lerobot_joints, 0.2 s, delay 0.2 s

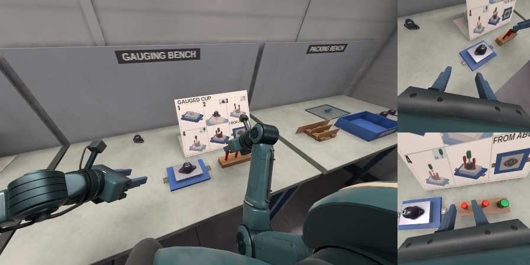R joints 18 -5 21 125 6 -105 155, 476 -301 971, 62 6 -78, 11 -99 1, 36. L joints 67 55 -76 136 -131 59 41, 415 80 1016, 52 -50 -70, -70 -72 -1, 56. Torso joints 431. Base. Camera 112 -28 1374, 76 -26 -60, -32 -95 0
{"right_j1.pos": 18.1, "right_j2.pos": -5.0, "right_j3.pos": 20.9, "right_j4.pos": 125.2, "right_j5.pos": 6.4, "right_j6.pos": -105.4, "right_j7.pos": 155.3, "right_grip.pos": 33, "left_j1.pos": 67.4, "left_j2.pos": 55.2, "left_j3.pos": -76.3, "left_j4.pos": 136.1, "left_j5.pos": -131.1, "left_j6.pos": 58.9, "left_j7.pos": 41.1, "left_grip.pos": 51, "t1.pos": 431.1, "forward.pos": 0.0, "left.pos": 0.0, "turn_left.pos": 0.0}

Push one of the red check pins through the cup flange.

{"right_j1.pos": 19.4, "right_j2.pos": 0.8, "right_j3.pos": 24.3, "right_j4.pos": 120.8, "right_j5.pos": 20.9, "right_j6.pos": -109.1, "right_j7.pos": 145.7, "right_grip.pos": 33, "left_j1.pos": 67.4, "left_j2.pos": 55.2, "left_j3.pos": -76.3, "left_j4.pos": 136.1, "left_j5.pos": -131.1, "left_j6.pos": 58.9, "left_j7.pos": 41.2, "left_grip.pos": 51, "t1.pos": 431.3, "forward.pos": -0.1, "left.pos": 0.0, "turn_left.pos": 0.0}
